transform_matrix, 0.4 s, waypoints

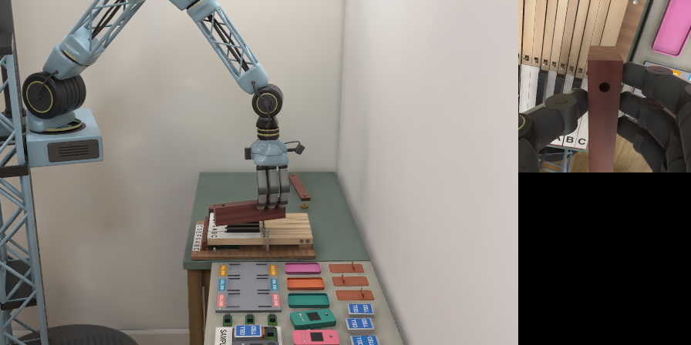R 590 -373 161, 0 -5 -100, -9 -99 5, 23, tips 0 -25 175, 30 21 178, 0 21 178, -30 22 178. Camera 5 -2009 833, 30 90 -32, 95 -32 0
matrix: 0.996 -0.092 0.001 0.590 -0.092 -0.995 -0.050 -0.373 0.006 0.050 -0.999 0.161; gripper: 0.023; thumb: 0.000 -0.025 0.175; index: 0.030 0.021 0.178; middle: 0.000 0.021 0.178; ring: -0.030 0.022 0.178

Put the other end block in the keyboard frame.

matrix: 0.958 -0.287 -0.023 0.558 -0.288 -0.957 -0.048 -0.395 -0.008 0.052 -0.999 0.151; gripper: 0.008; thumb: 0.000 0.003 0.162; index: 0.030 0.007 0.172; middle: 0.000 0.007 0.172; ring: -0.030 0.006 0.172
